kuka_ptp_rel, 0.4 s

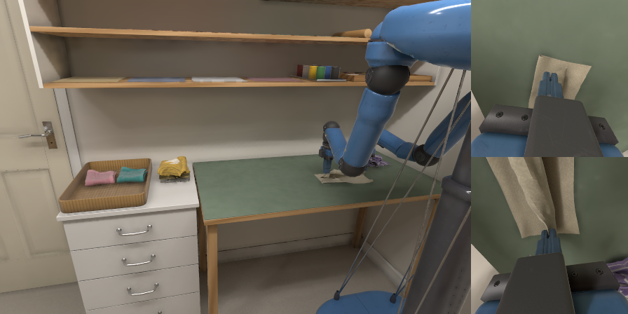R joints -10 17 86 2 -111 -75, 506 -132 48, -12 0 -99, 99 -7 -12, 2. L joints -15 14 94 1 -111 101, 488 104 63, -6 0 -100, 100 -7 -6, 2. Torso joints 701. Base. Camera -646 844 620, 91 -20 -36, -21 -98 2

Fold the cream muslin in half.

R: PTP_REL {A1 0.73, A2 5.19, A3 -10.16, A4 0.78, A5 0.06, A6 -0.62}
R: GRIP(5.4)
L: PTP_REL {A1 1.18, A2 5.60, A3 -11.05, A4 1.59, A5 -0.17, A6 -0.79}
L: GRIP(0.5)
